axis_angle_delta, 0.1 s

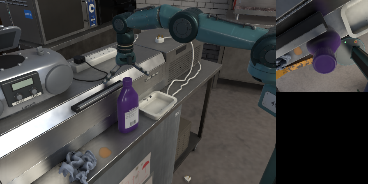R 424 -479 245, 0 0 -100, -100 -1 0, 106, tips 0 -89 104, 10 91 104, -10 91 104. Camera 705 253 670, -35 -78 -52, -91 41 0

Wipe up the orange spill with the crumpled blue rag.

position: 0.0 0.0 0.0; thumb: 0.0 -0.4 -0.5; index: 0.0 0.3 -0.3; middle: 0.0 0.3 -0.3
